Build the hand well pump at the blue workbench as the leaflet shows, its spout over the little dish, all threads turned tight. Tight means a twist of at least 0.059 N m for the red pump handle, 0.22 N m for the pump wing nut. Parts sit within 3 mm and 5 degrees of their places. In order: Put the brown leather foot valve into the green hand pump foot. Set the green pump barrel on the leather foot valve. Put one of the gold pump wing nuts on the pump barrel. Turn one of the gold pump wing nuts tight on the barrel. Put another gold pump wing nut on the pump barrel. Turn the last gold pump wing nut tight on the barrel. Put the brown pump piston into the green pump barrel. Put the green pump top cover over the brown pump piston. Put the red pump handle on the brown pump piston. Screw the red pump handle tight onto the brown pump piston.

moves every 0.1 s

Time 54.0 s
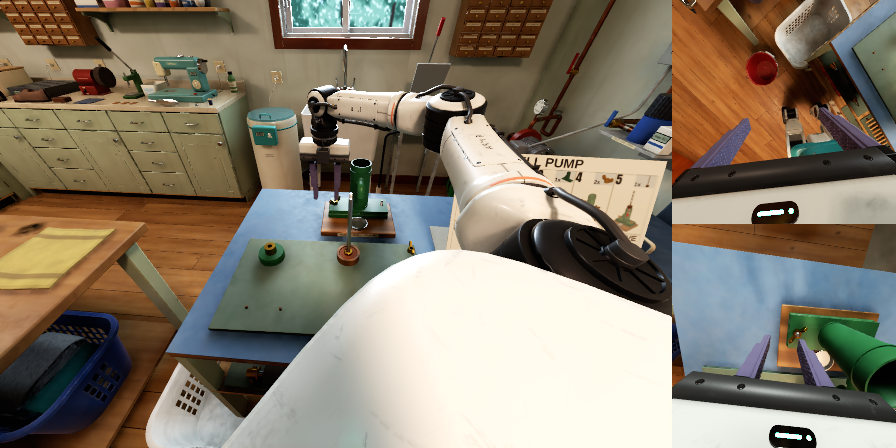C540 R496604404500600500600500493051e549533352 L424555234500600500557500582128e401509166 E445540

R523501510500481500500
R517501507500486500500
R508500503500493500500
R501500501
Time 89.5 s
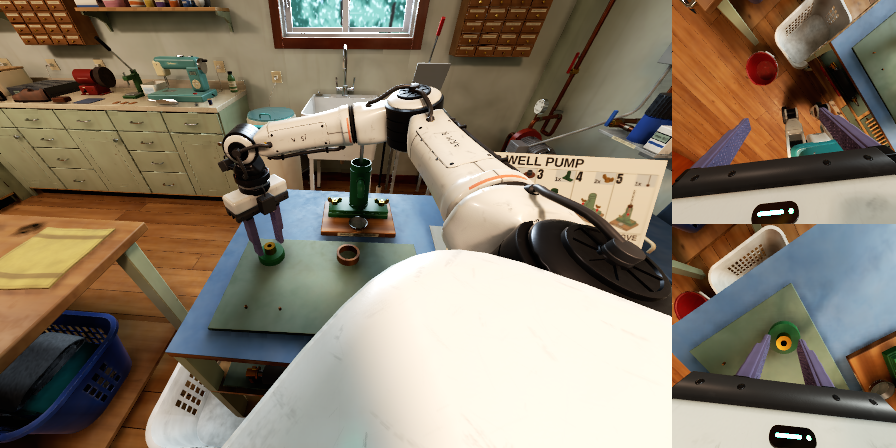C540 R459613359500600500568500573051e532531351 L424554234500600500557500582128e401509166 E445540

R500509500e499501500
hold
hold
R500499500500500500460
R500499500500500500460
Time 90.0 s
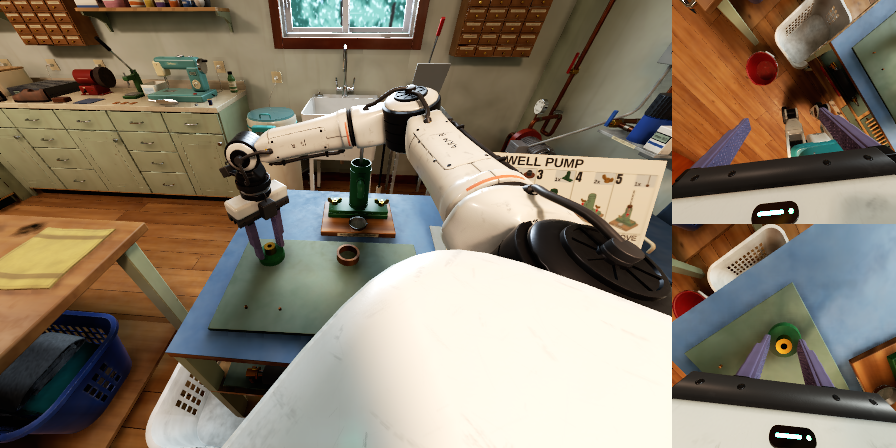C540 R459615359500600500568500574051e532532352 L424554234500600500557500582128e401509166 E445540

R500500500500500500460
hold
R500500500500500500470
hold
R500499500
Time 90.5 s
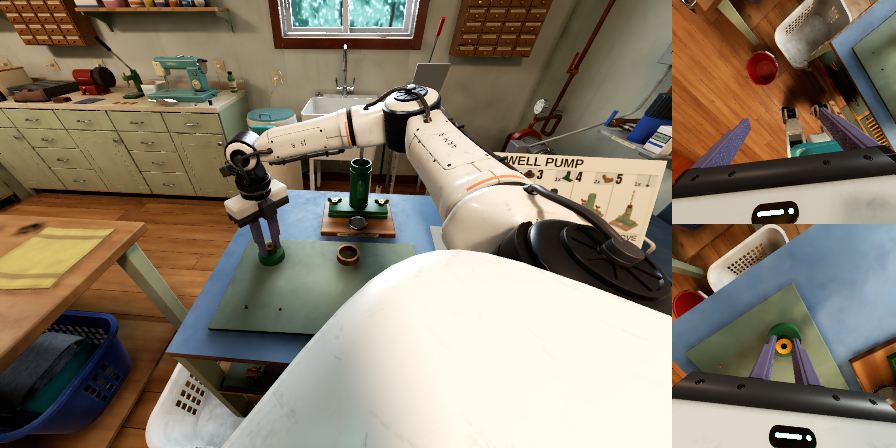C540 R459615359500600500568500574028e532532352 L424554234500600500557500582128e401509166 E445540

R501490500
R502479501
R506467505
R512459510
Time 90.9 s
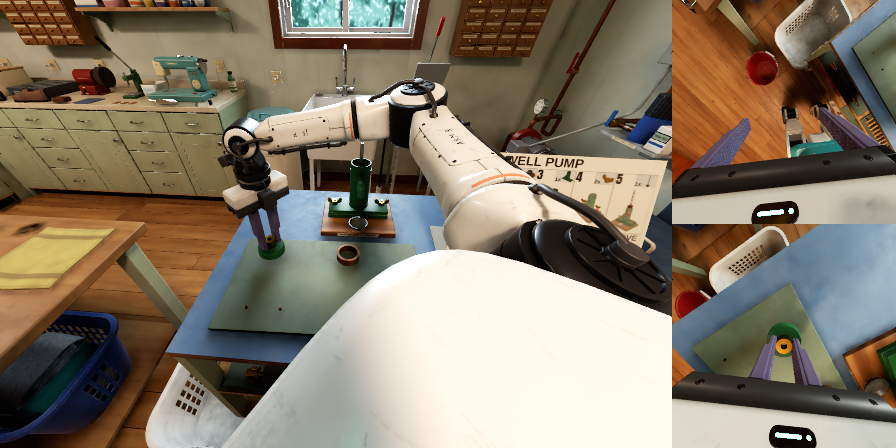C540 R461607360500600500568500574028e535529351 L424554234500600500557500582128e401509166 E445540

R520458515
R526461519
R529464523
R529465524
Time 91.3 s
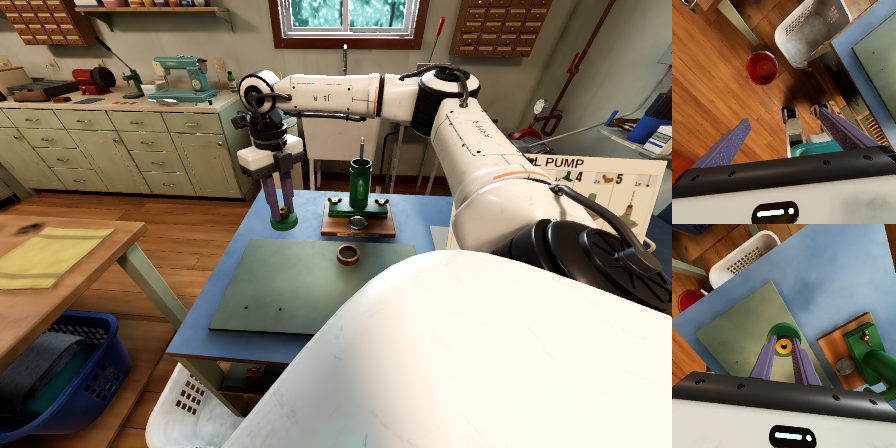C540 R471590368500600499568501574028e544525351 L424554234500600500557500582128e400509166 E445540

R530465523
R530465523
R530465523
R530466524e512491496
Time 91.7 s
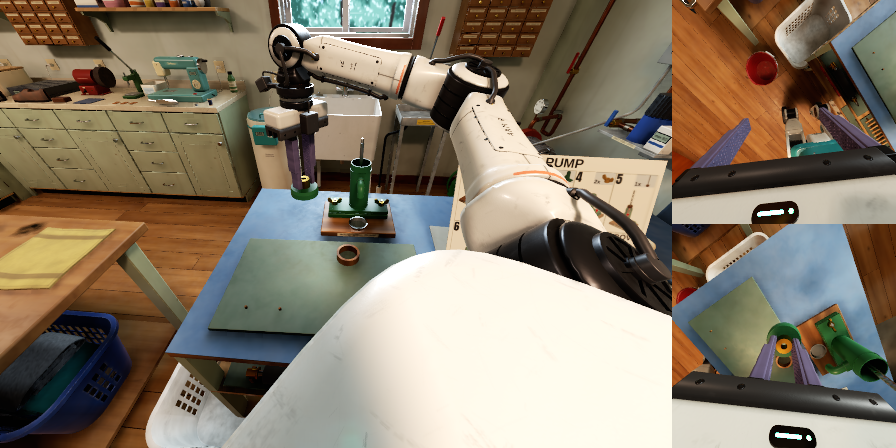C540 R484575378500600499568501574028e552523350 L424554234500600500557500582128e400509166 E445540

R530466524
R530465523
R530465523
R530466524
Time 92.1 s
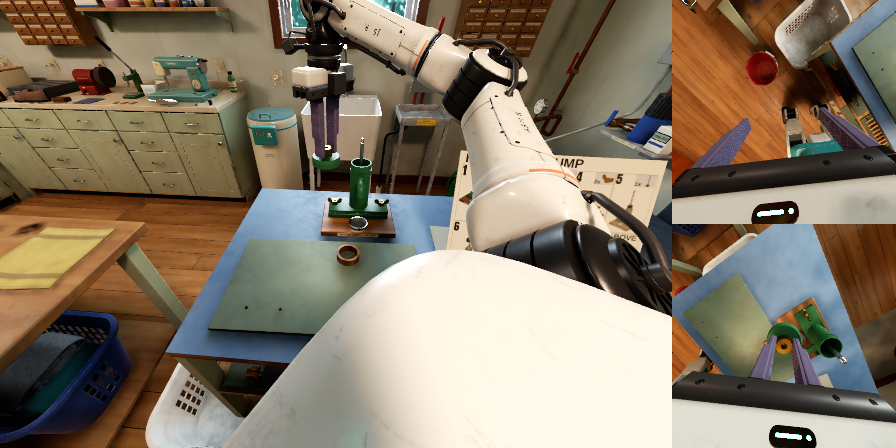C540 R497560388500600499568501574028e555519348 L424554234500600500557500582128e400509166 E445540

R531468525
R531472525e496482495
R531483525e499485494
R530494524
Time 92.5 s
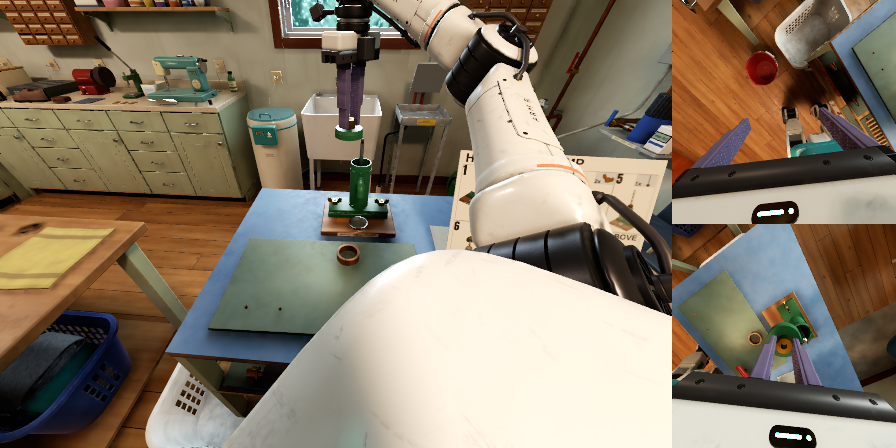C540 R511549399499600499568501574028e554513347 L424554234500600500557500582128e401509166 E445540

R524503520
R517505514
R509503507
hold
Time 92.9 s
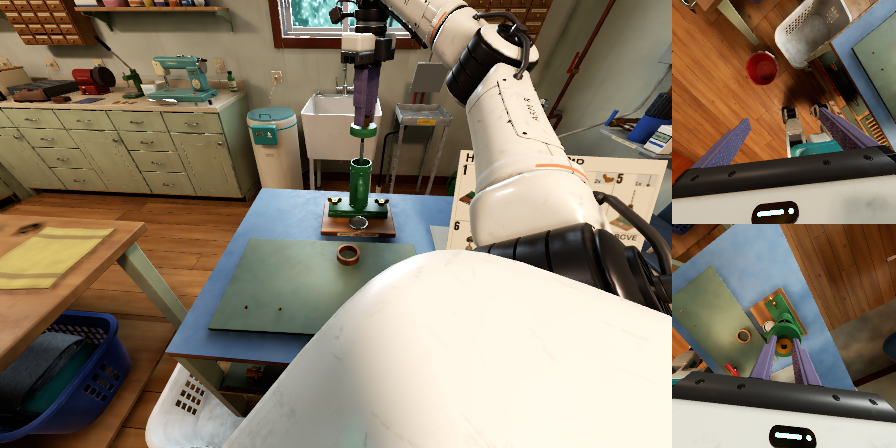C540 R519550405500600499568501574028e554514347 L424554234500600500557500582128e401509166 E445540

hold
hold
R499504499
R499509499501500500500
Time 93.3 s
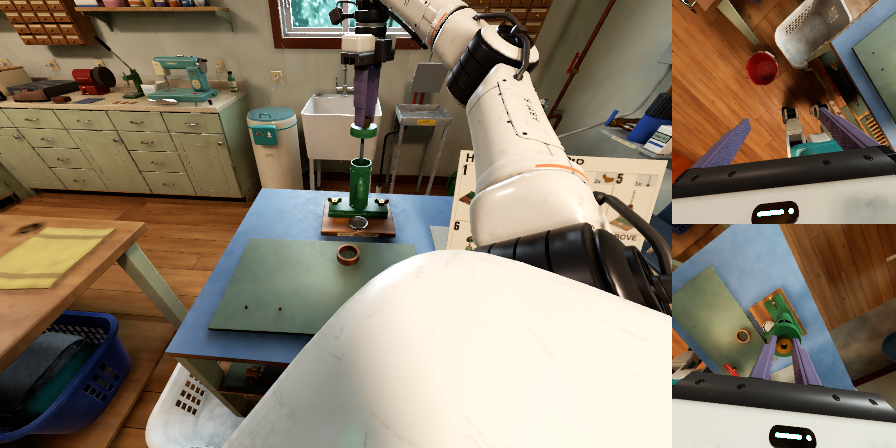C540 R519551405500600500568500574028e555514347 L424554234500600500557500582128e401509166 E445540

R499510499
R500508500
R500510500
R500514499
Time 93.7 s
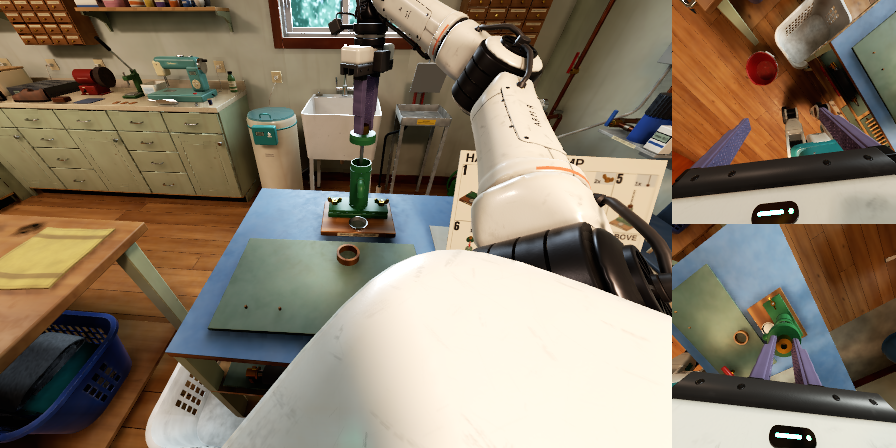C540 R519556405500600500568500574028e557517347 L424554234500600500557500582128e401509166 E445540

R500518500
R500519500
R500520499
R500520499
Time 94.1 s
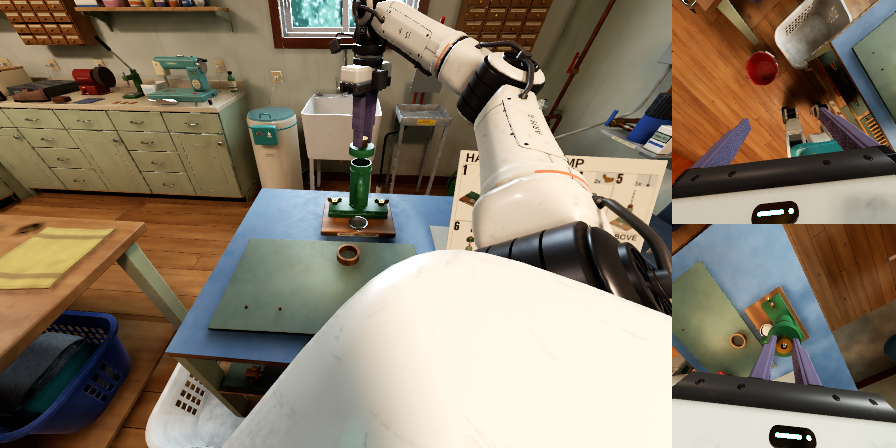C540 R519564405500600500568499574028e561521347 L424554234500600500557500582128e401509166 E445540

R500520500
R500518500
R500514500
R500509500
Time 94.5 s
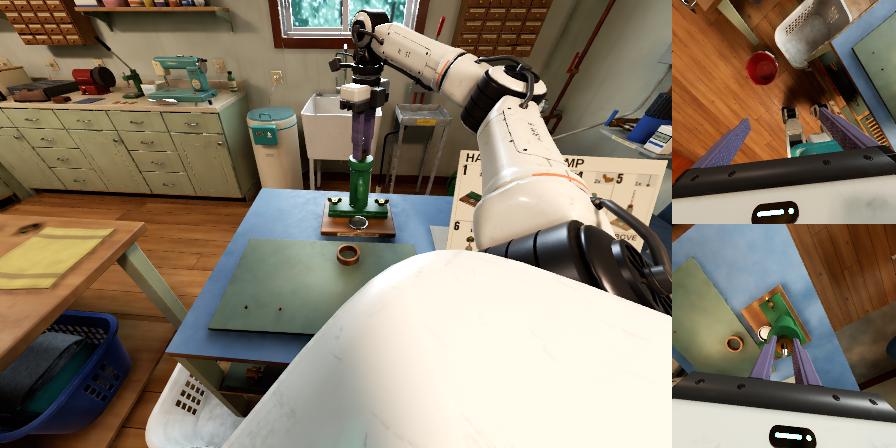C540 R519572405500600500568499574028e563525348 L424554234500600500557500582128e401509166 E445540

hold
hold
R499502499500500500517
hold
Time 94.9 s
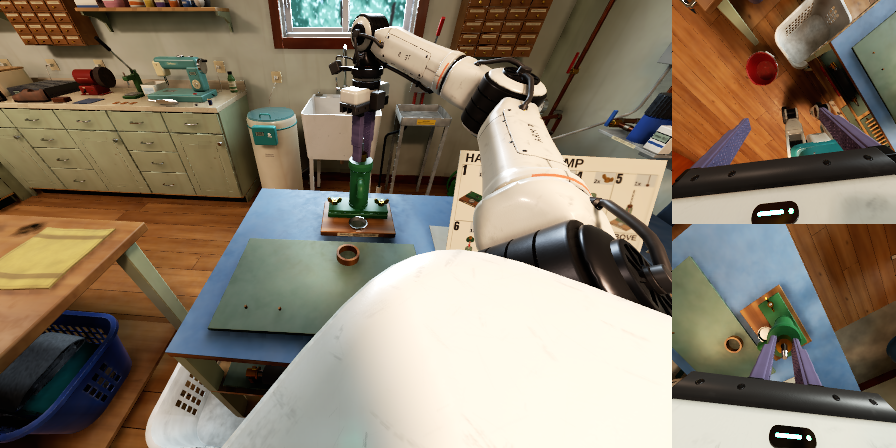C540 R519573405500600501568499573028e563525348 L424554234500600500557500582128e400509166 E445540

hold
R500501500
hold
hold
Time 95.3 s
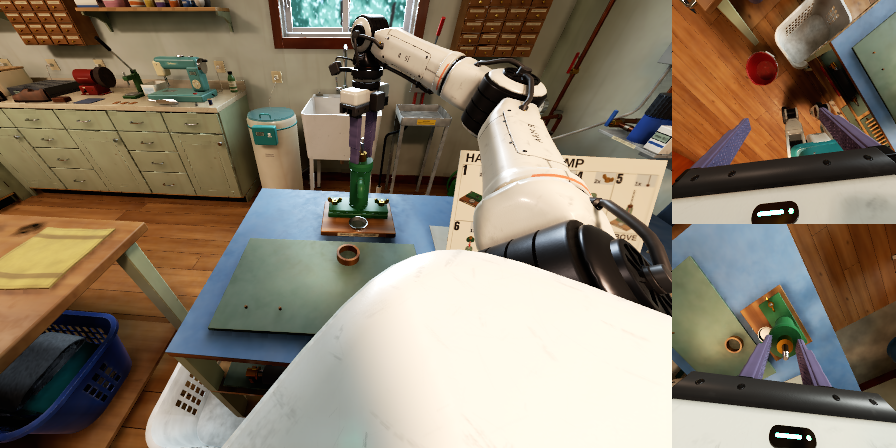C540 R519574405500600501568499573045e564525348 L424554234500600500557500582128e401509166 E445540

R500495500
R500488500
R500478500
R500469500
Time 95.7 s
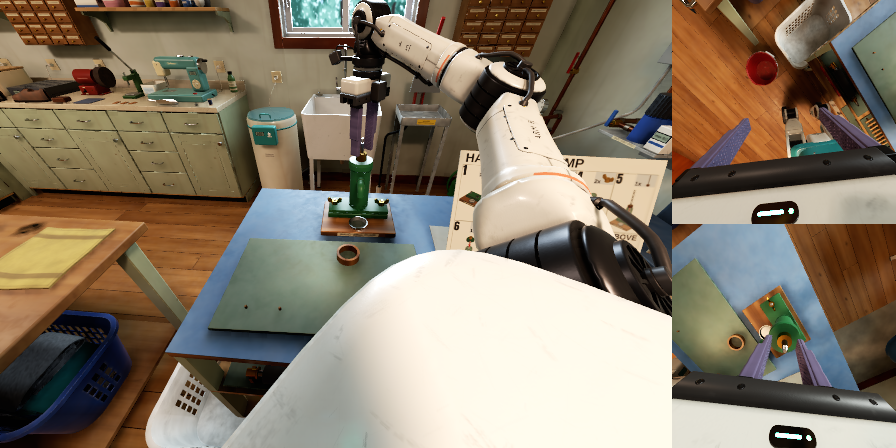C540 R519567405500600501568500573045e562523348 L424554234500600500557500582128e401509166 E445540

R500464500e487480499
R500464500
R500468500
R500477500
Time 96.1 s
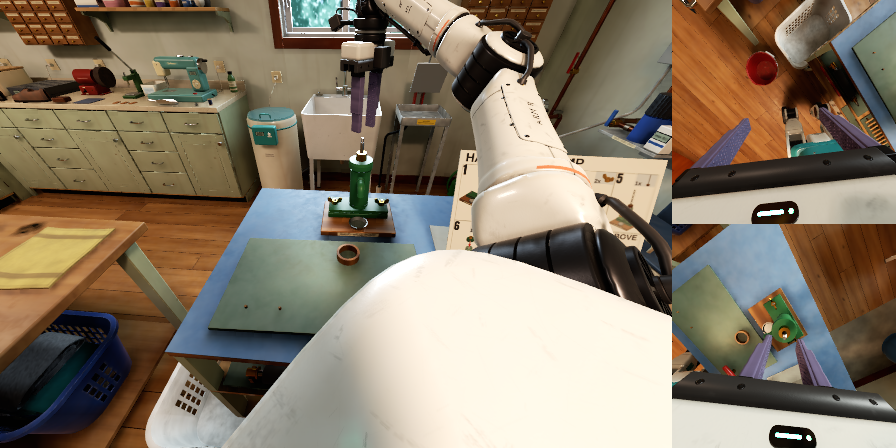C540 R519552405500600500568500573045e557515347 L424554234500600500557500582128e401509166 E445540

R500486500
hold
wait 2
R500500500
B500500499
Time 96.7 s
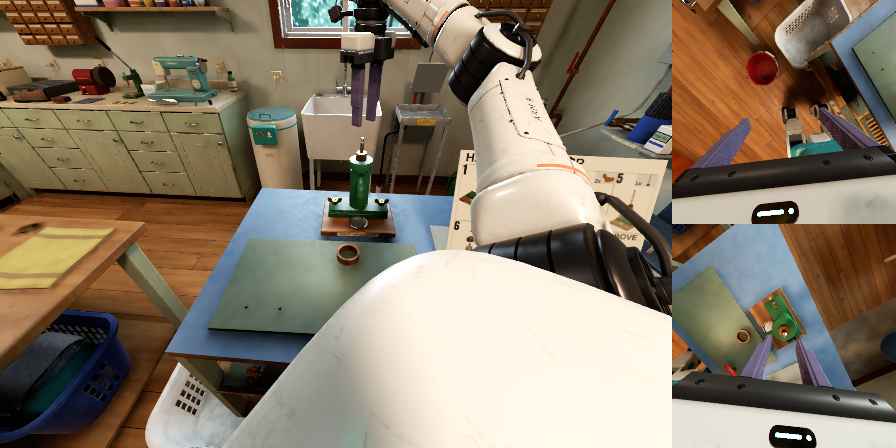C540 R519549405500600501568499574045e555513347 L424554234500600500557500582128e401509166 E445540

B500500493
B500500483
B500500470
R502501501 B499500459
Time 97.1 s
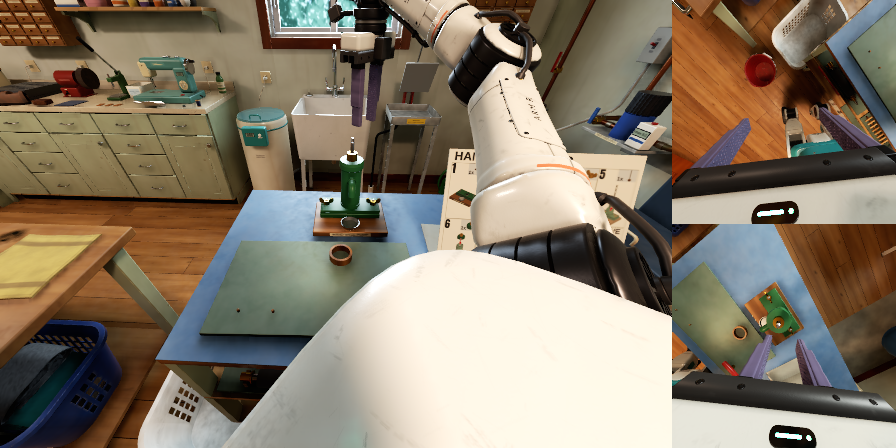C540 R519549405500600501568499574045e555513347 L424554234500600500557500582128e401509166 E445540

L501500501 B500500448
R502500500 B500500440
R501500500500501500500 L500500501 B500500433
B500500428
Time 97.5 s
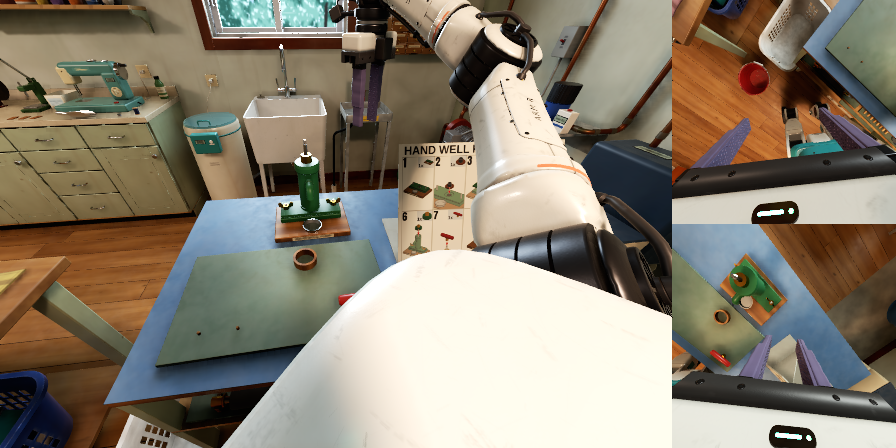C540 R520549405500600501568499573045e555514347 L425554234500600500557500582128e401509166 E445540

B500500425
B500500424
B500500425
B500500428
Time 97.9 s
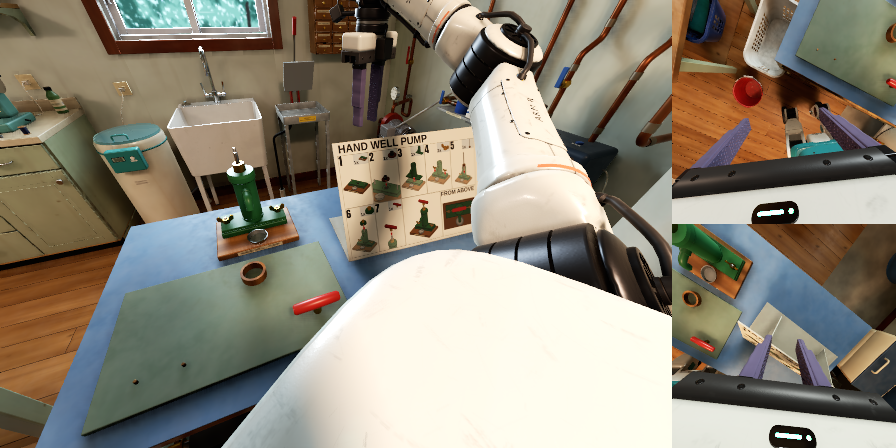C540 R520549405500600501568499573045e555514347 L424554234500600500557500582128e401509167 E445540

B500500434
B500500441
B500500450
B500500460
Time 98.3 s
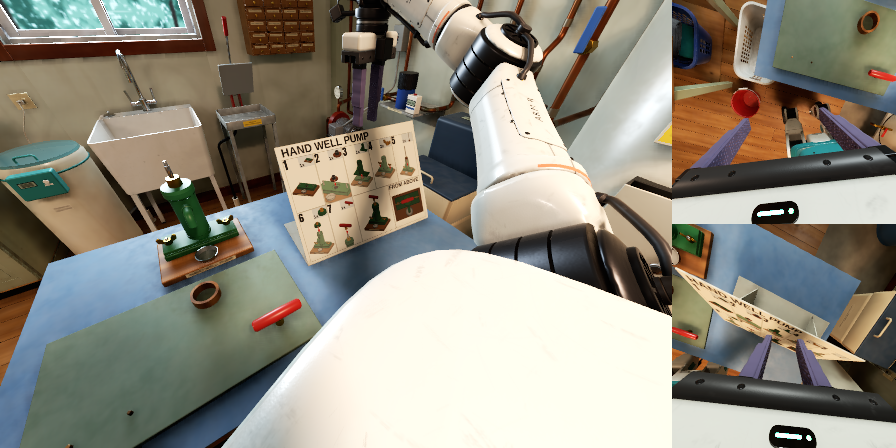C540 R519549405500600501568500573045e555514347 L424554234500600500557500582128e400509167 E445540

R499500500 B500500471
B500500483
R497499500500499500500 L499500499
hold
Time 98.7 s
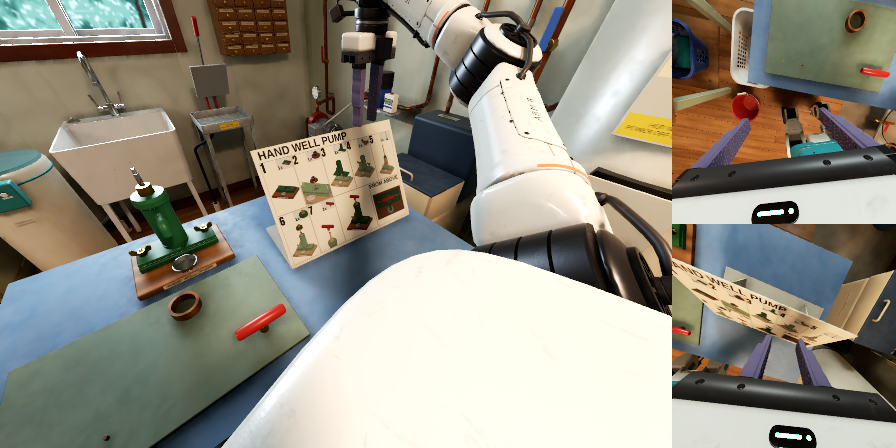C540 R519549405500600501568500573045e555513347 L424554234500600500557500582128e400509166 E445540

R499500499
hold
hold
hold
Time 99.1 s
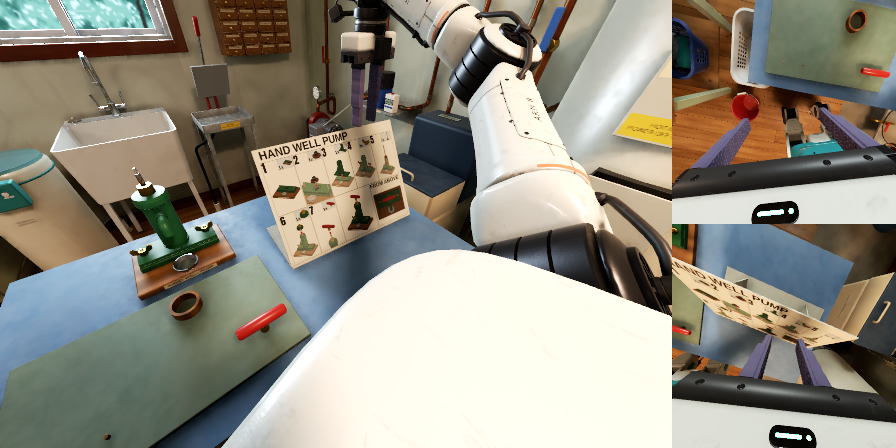C540 R519549405500600501568500573045e555514347 L424554234500600500557500582128e401509166 E445540

hold
R495503493501497501505
R490507484502493503500
R484511473503488505500
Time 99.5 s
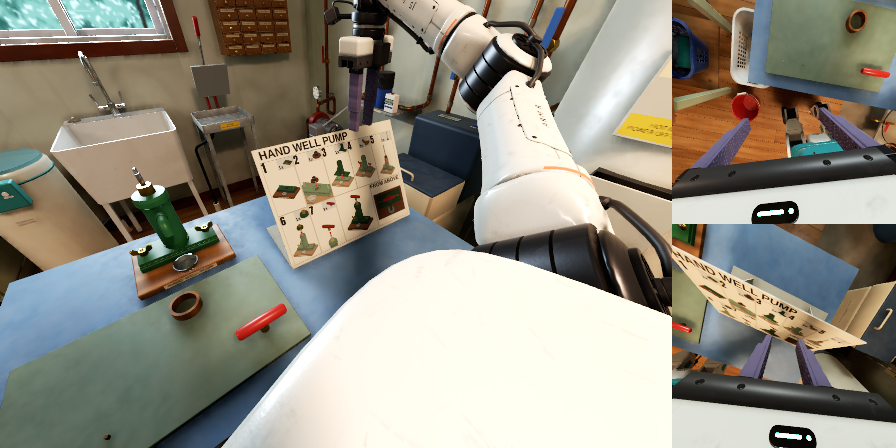C540 R516552400497600503562500578050e559516346 L424554234500600500557500582128e401509166 E445540

R479515465504484507500
R476518460504483508500
R475519459504482508500
R474520458503481508500
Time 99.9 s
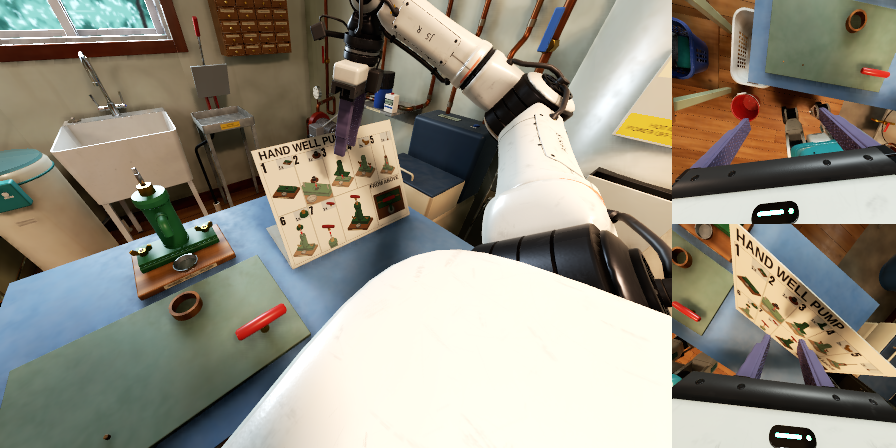C540 R505559383485598508540498592050e572527345 L424554234500600500557500582128e401509166 E445540

R474521457502482509500
R475522457501482509500
R475522458500482509500
R475523458500482509500
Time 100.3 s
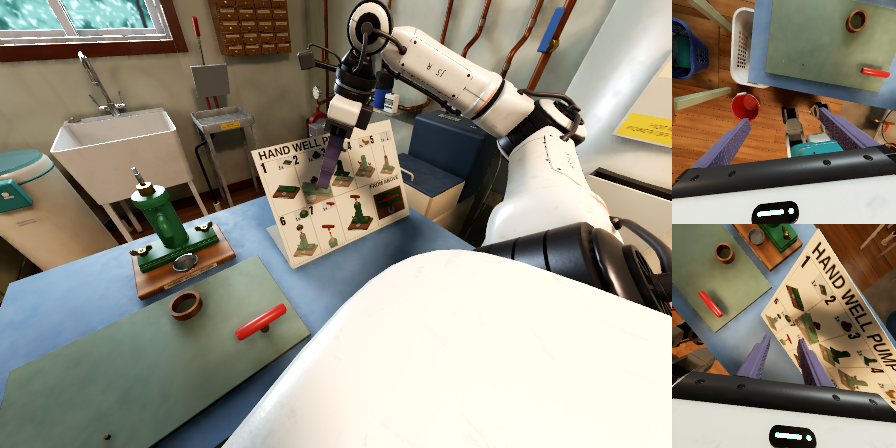C540 R494569365471595505514499599050e579535342 L424554234500600500557500582128e401509166 E445540

R475524458500482509500
R475524457499482509500
R476525457498482509500
R477526458498482509500
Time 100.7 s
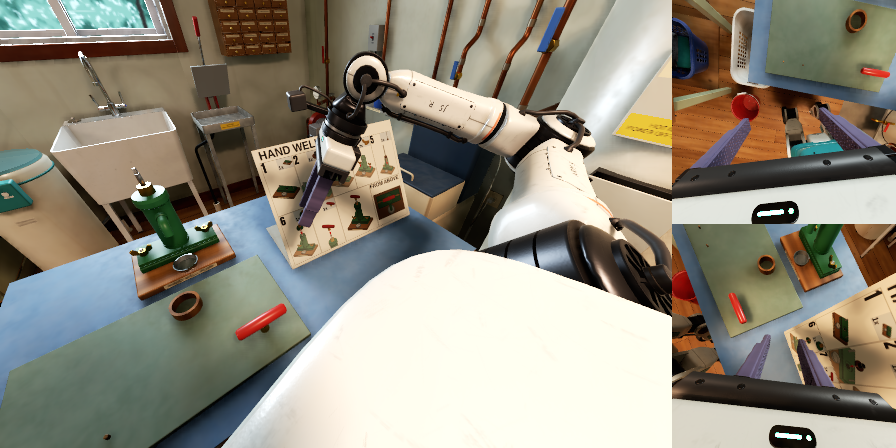C540 R484580346459591495488500599050e583539340 L424554234500600500557500582128e401509166 E445540

R477526458498483509500
R477527458497483509500
R477527459497483509500
R478528459496483508500
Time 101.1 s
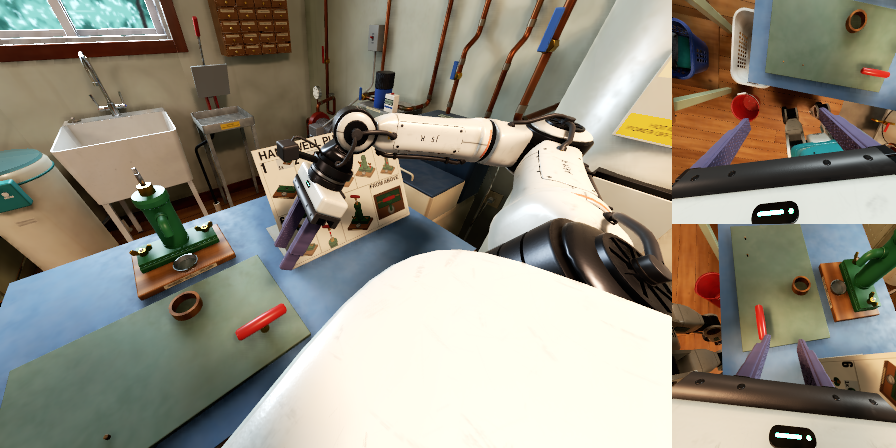C540 R474591328451585481463500593050e583540340 L424554234500600500557500582128e401509166 E445540

R479528459496483508500
R480527461496484508500
R482525465496486507500e479493510
R486520474497489505500
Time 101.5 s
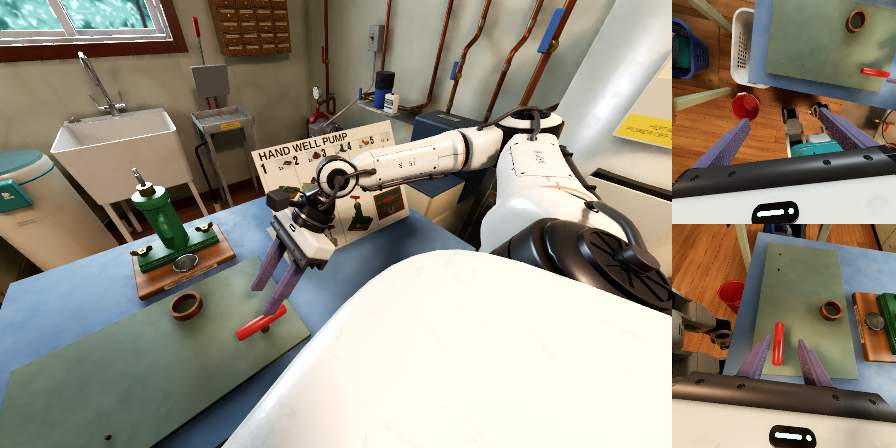C540 R466603312449578464443500582050e576538344 L424555234500600500557500582128e401509166 E445540

R491514483498493503500
R496508491
R499503498500499501500
hold
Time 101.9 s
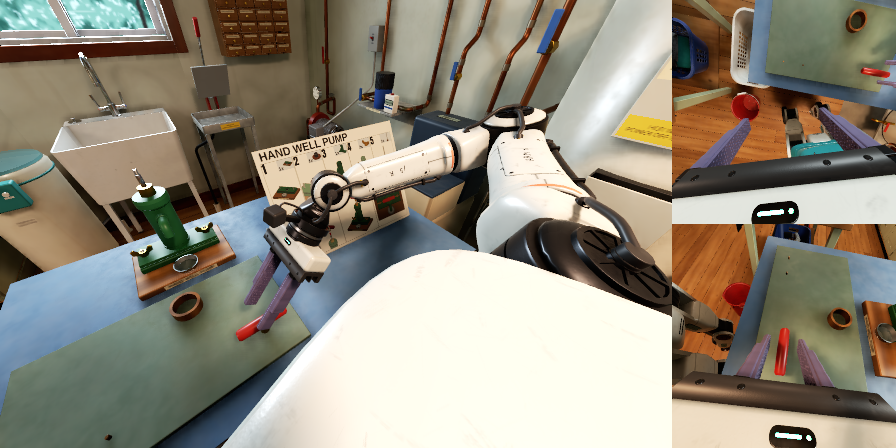C540 R465606308449577461439500579050e571537346 L424555234500600500557500582128e400509166 E445540

hold
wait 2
R499500500
hold
R499500501
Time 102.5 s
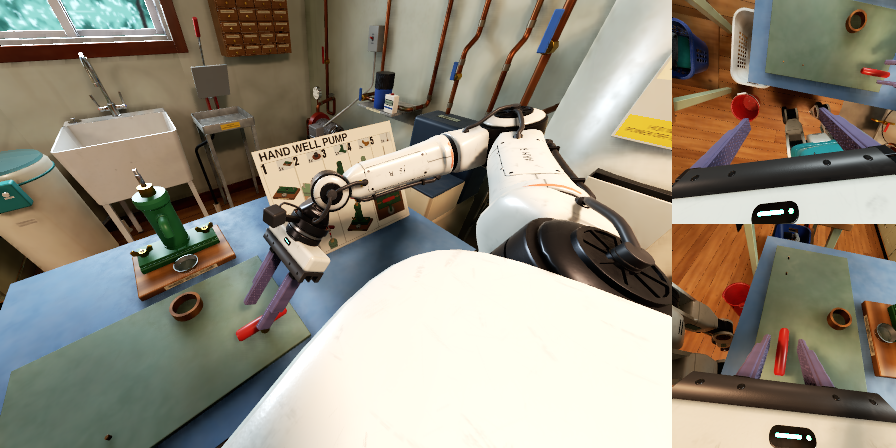C540 R464606308449577461439500580050e571537346 L424555234500600500557500582128e400509166 E445540

hold
hold
hold
R500506499
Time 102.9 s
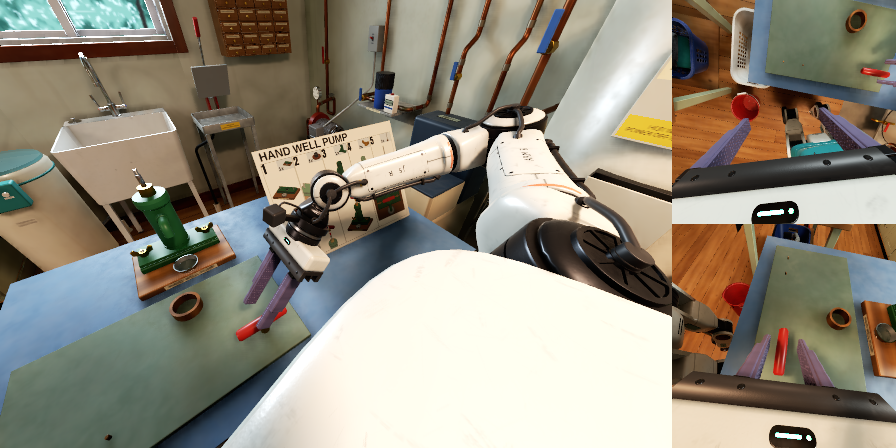C540 R464606309449577461439500580050e571537346 L424555234500600500557500582128e400509166 E445540

R501513499499500500500
R501518499
R501519499
R500517499
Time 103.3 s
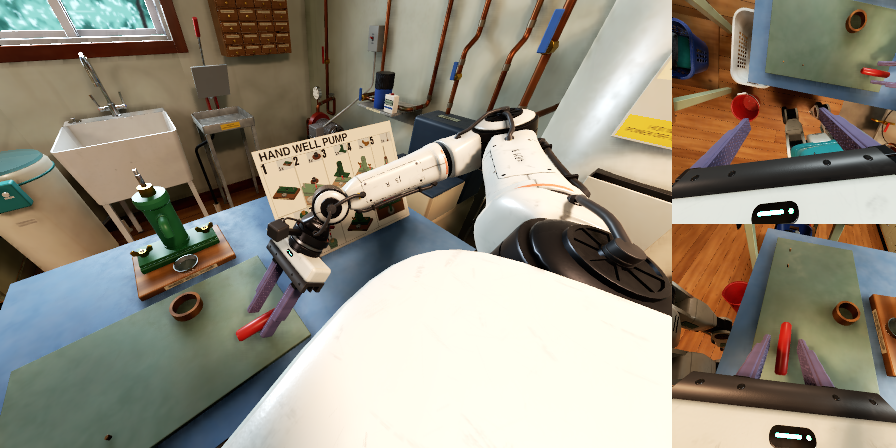C540 R465614308449576460439500580050e570538347 L424555234500600500557500582128e400509166 E445540

R500512500500500500460
R500506501500500500460
R500502501500500500460
R500500500500500500460
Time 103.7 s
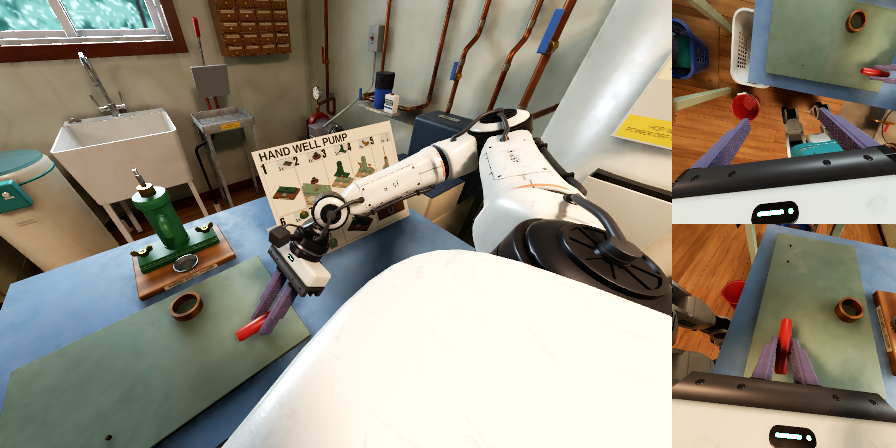C540 R464616308449576460439501579023e569539347 L424555234500600500557500582128e400509166 E445540

R500500499500500500475
hold
R500498500 L499500502500500500460
R500490501 L493503509502497502460
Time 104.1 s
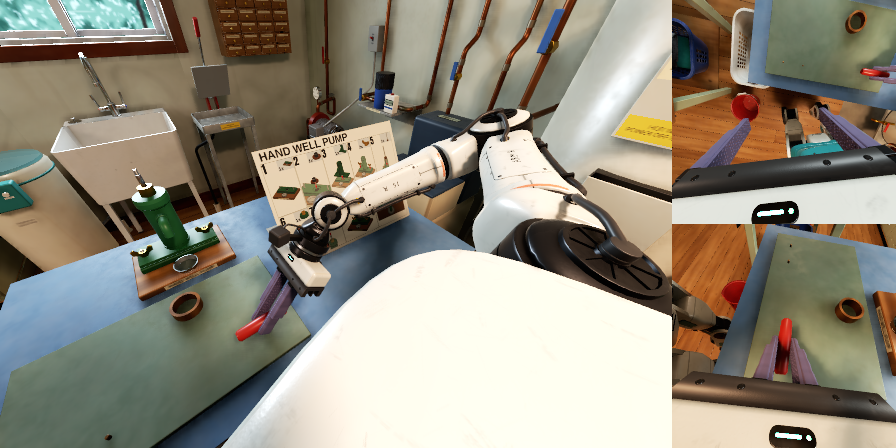C540 R465615308449576460439501579022e569539347 L424555235500600501557500582128e400509167 E445540

R499478501500501500500 L486506519504494504460
R495466503500503500500 L480509527505492506500
R490457508500505500500 L475510532506490508500
R480458515500510500500 L469511537508489510500
